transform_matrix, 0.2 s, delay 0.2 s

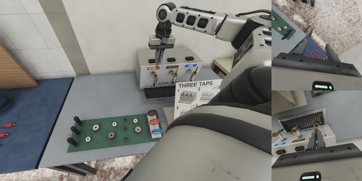R 398 -478 1039, 0 0 -100, 57 82 0, 7. L 320 329 1159, 1 0 -100, 0 100 0, 61. Base. Head -42 47. Camera 100 -53 1346, 51 -45 -73, -66 -75 0
right matrix: -0.823 0.568 -0.002 0.398 0.568 0.823 0.002 -0.478 0.003 0.000 -1.000 1.039; gripper: 0.007
left matrix: -1.000 0.003 0.006 0.320 0.003 1.000 -0.001 0.329 -0.006 -0.001 -1.000 1.159; gripper: 0.061
base: 0.000 0.000 0.000
head: -0.726 0.821

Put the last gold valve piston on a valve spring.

right matrix: -0.822 0.569 -0.001 0.398 0.569 0.822 -0.002 -0.478 0.000 -0.002 -1.000 1.027; gripper: 0.000
head: -0.723 0.821
